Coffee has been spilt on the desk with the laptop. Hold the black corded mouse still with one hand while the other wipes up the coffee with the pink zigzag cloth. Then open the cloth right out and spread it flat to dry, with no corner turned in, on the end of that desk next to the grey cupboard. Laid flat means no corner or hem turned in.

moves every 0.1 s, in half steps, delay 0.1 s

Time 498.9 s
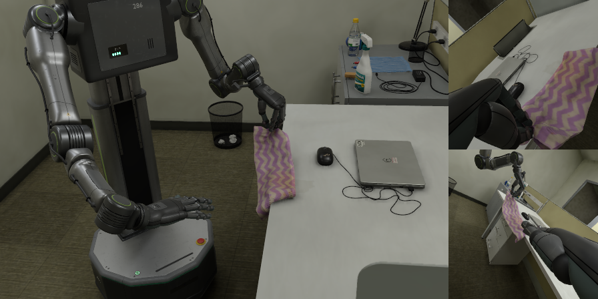C529 R457703494522596520570470565032t566623589i531666621m505679624r480666623l456637612e384646530 L534696638499600500414499551000t517456649i525440650m505441649r485442645l467440629e488681722

L523522623501472497500
L521518624499474498500
L521516624500474500500
L519516625500476500500
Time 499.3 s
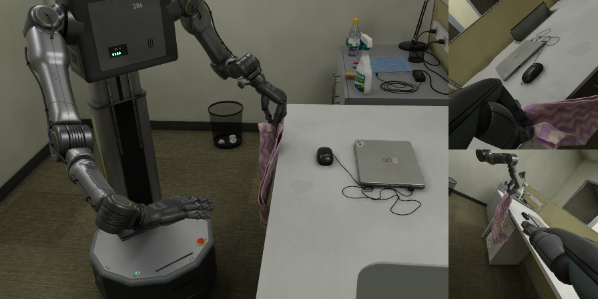C529 R457703494522596520570470565032t566623589i531666621m505679624r480666623l456637612e384646530 L538700658500600500407500537000t517456649i525440650m505441649r485442645l467440629e490669746

L517512624502478499500
L515510624502480499500
L515504624502482499500
L515502624500486500500
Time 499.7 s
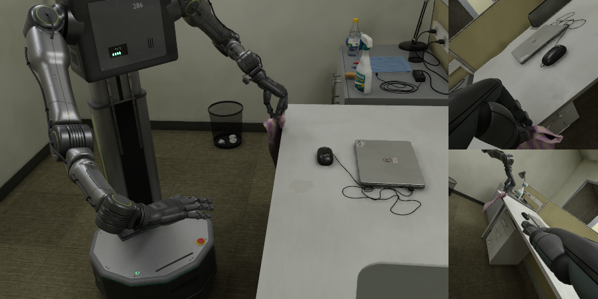C529 R457703494522596520570471565032t566623589i531666621m505679624r480666623l456637612e384646530 L542702679500600500403500525000t517456648i525440650m505441649r485442645l467440629e493649768

L515500624500490500500
L513498625500492500500
L511494620
L509492612
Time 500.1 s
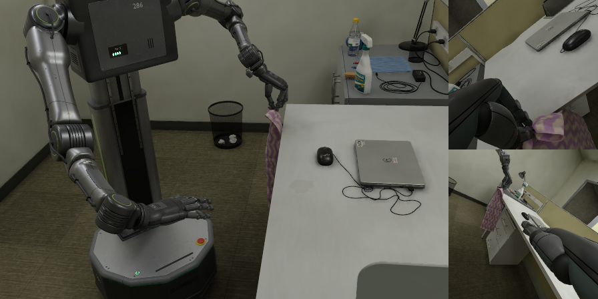C529 R457703494522596520570471565032t566623589i531666621m505679624r480666623l456637612e384646530 L544703700499600500402499519000t517456648i525440650m505441649r485442645l467440629e497621783

L509492590
L506494565
L503496538
hold
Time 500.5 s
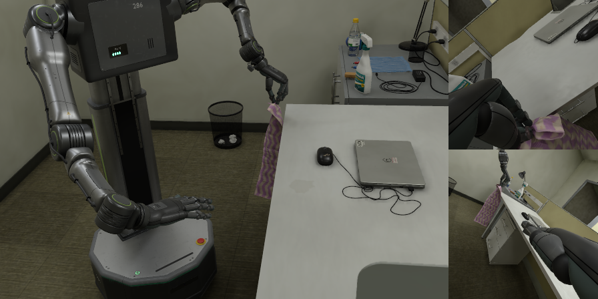C529 R457703494522596520570471565032t566623589i531666621m505679624r480666623l456637612e384646530 L546702715499600500402499518000t517456648i525440650m505441649r485442645l467440629e502598787

hold
hold
hold
hold
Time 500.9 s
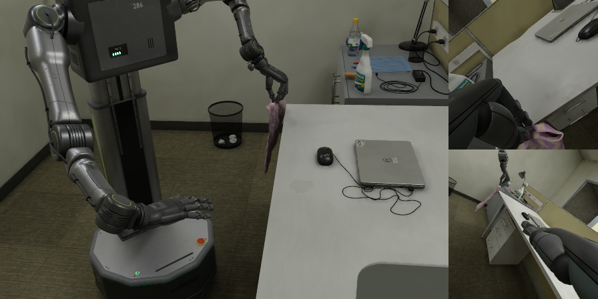C529 R457703494522596520570471565032t566623589i531666621m505679624r480666623l456637612e384646530 L546702716499600500402499518000t517456648i525440650m505441649r485442645l467440629e503596787

hold
hold
R495500498 L497498499
L497498497
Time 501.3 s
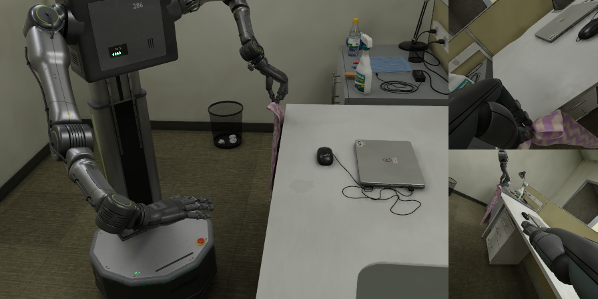C529 R457703494522596520570471565032t566623589i531666621m505679624r480666623l456637612e384646530 L546702716499600500402499518000t517456648i525440650m505441649r485442645l467440629e503596788

hold
hold
L496498502
hold
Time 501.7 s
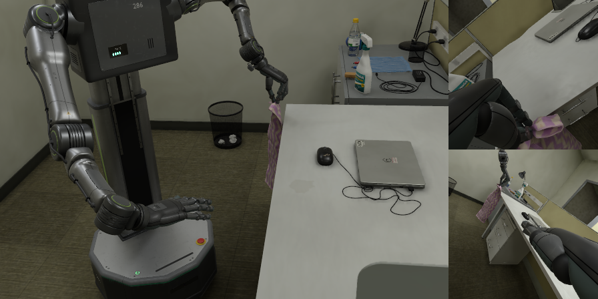C529 R456703494522596520570471565032t566623589i531666621m505679624r480666623l456637612e384645530 L546702715499600500402499518000t517456648i525440650m505441649r485442645l467440629e502597788

hold
hold
hold
hold
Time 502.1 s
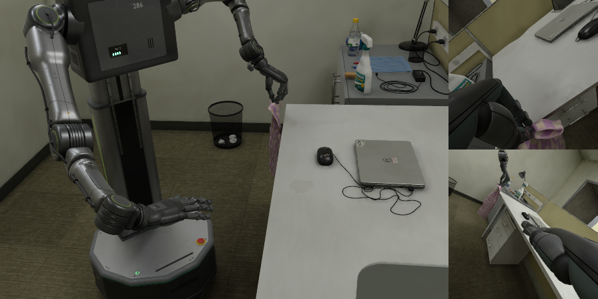C529 R456703494522596520570471565032t566623589i531666621m505679624r480666623l456637612e384645530 L546702716499600500402499518000t517456648i525440650m505441649r485442645l467440629e502597788

hold
hold
hold
hold
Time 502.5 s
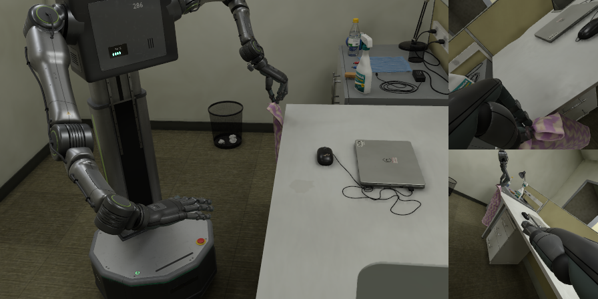C529 R456703494522596520570471565032t566623589i531666621m505679624r480666623l456637612e384645530 L546702716499600500402499518000t517456648i525440650m505441649r485442645l467440629e502597788

hold
hold
hold
hold
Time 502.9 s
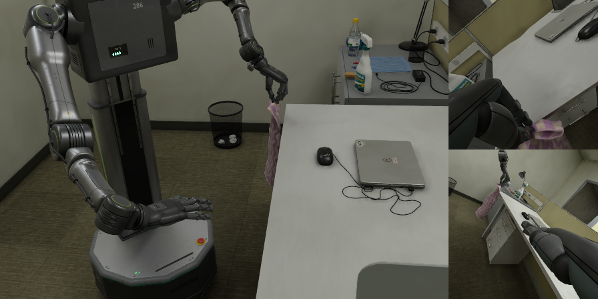C529 R456703494522596520570471565032t566623589i531666621m505679624r480666623l456637612e384645530 L546702716499600500402499518000t517456648i525440650m505441649r485442645l467440629e502597788

hold
hold
hold
hold
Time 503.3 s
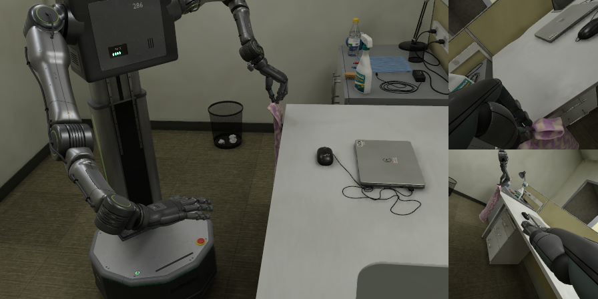C529 R456703494522596520570471565032t566623589i531666621m505679624r480666623l456637612e384645530 L546702716499600500402499518000t517456648i525440650m505441649r485442645l467440629e502597788

hold
hold
hold
hold
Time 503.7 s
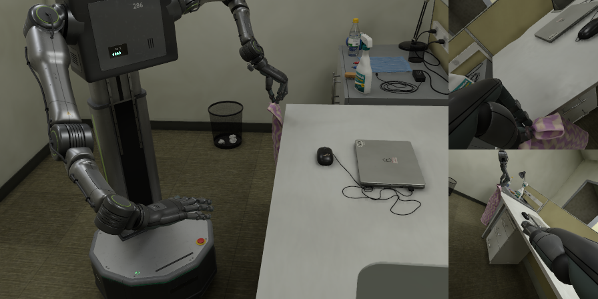C529 R456703494522596520570471565032t566623589i531666621m505679624r480666623l456637612e384645530 L546702716499600500402499518000t517456648i525440650m505441649r485442645l467440629e502597788

hold
hold
hold
hold
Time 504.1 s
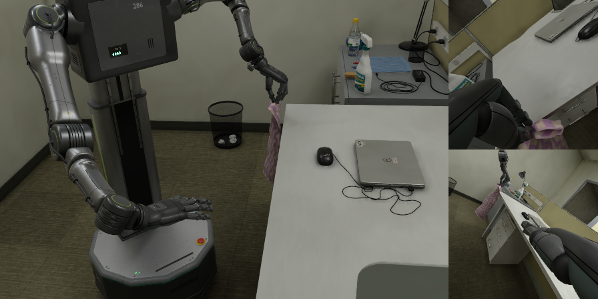C529 R456703494522596520570471565032t566623589i531666621m505679624r480666623l456637612e384645530 L546702716499600500402499518000t517456648i525440650m505441649r485442645l467440629e502597788

hold
hold
hold
hold
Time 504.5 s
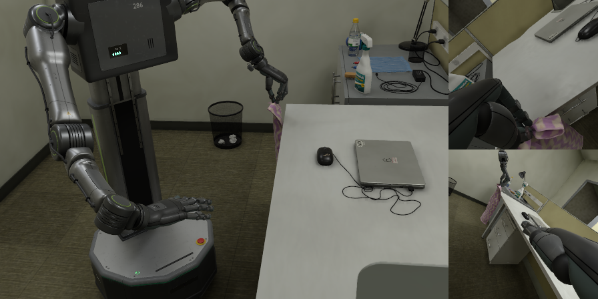C529 R456703494522596520570471565032t566623589i531666621m505679624r480666623l456637612e384645530 L546702716499600500402499518000t517456648i525440650m505441649r485442645l467440629e502597788

hold
hold
hold
hold
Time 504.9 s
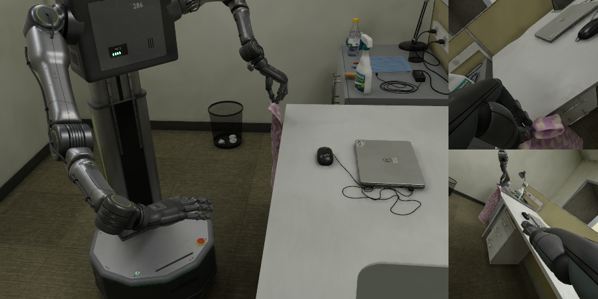C529 R456703494522596520570471565032t566623589i531666621m505679624r480666623l456637612e384645530 L546702716499600500402499518000t517456648i525440650m505441649r485442645l467440629e502597788

hold
hold
hold
hold
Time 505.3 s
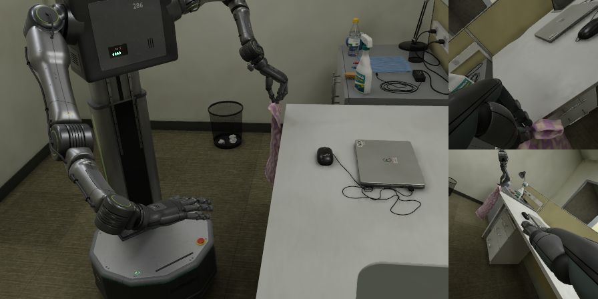C529 R456703494522596520570471565032t566623589i531666621m505679624r480666623l456637612e384645530 L546702716499600500402499518000t517456648i525440650m505441649r485442645l467440629e502597788

hold
hold
hold
hold
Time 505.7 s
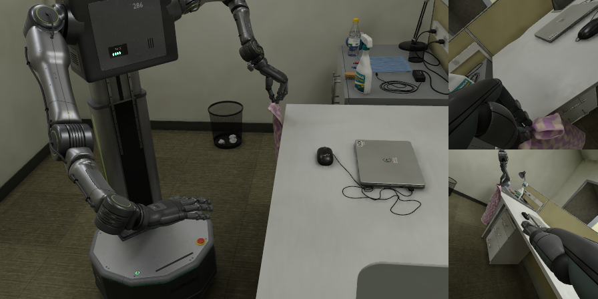C529 R456703494522596520570471565032t566623589i531666621m505679624r480666623l456637612e384645530 L546702716499600500402499518000t517456648i525440650m505441649r485442645l467440629e502597788

hold
hold
hold
hold
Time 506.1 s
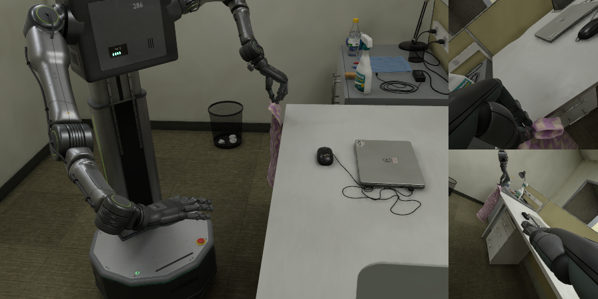C529 R456703494522596520570471565032t566623589i531666621m505679624r480666623l456637612e384645530 L546702716499600500402499518000t517456648i525440650m505441649r485442645l467440629e502597788

hold
hold
hold
hold
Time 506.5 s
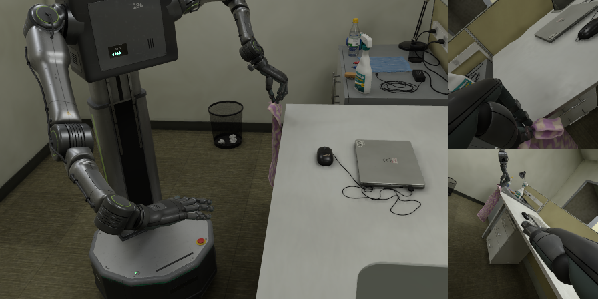C529 R456703494522596520570471565032t566623589i531666621m505679624r480666623l456637612e384645530 L546702716499600500402499518000t517456648i525440650m505441649r485442645l467440629e502597788

hold
hold
hold
hold
